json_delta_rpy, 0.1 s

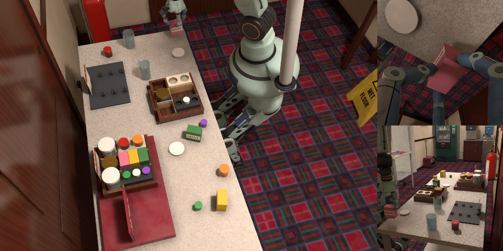R 257 -294 108, 0 0 -100, 8 -100 0, 45, tips 0 -14 143, 35 17 146, -35 17 146. Base. Camera 502 1058 1260, -12 -54 -83, -97 23 0

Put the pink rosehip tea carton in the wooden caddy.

{"arm": {"position": {"x": 1.2, "y": 5.8, "z": 6.0}, "grip": 0.21}}
